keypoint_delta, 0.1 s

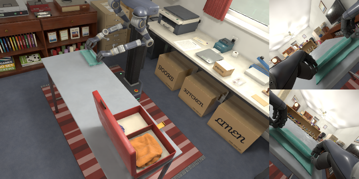R -307 1083 1683, -37 84 -40, -56 -55 -62, 0, tips 16 43 121, 21 59 124, 4 58 124, -12 55 121, -28 57 109. L -196 1084 1516, -51 84 -18, 79 54 29, 0, tips 16 -43 122, 21 -58 125, 4 -56 124, -12 -52 121, -28 -54 109. Base. Camera 1120, 9 68 73, 99 -13 0

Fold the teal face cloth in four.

R510507507494495493499499499t500504499i499495498m500499500r500500500l500501500 L509507505496498498496497499t500493497i500508498m500501499r500500500l500500500 B500500500
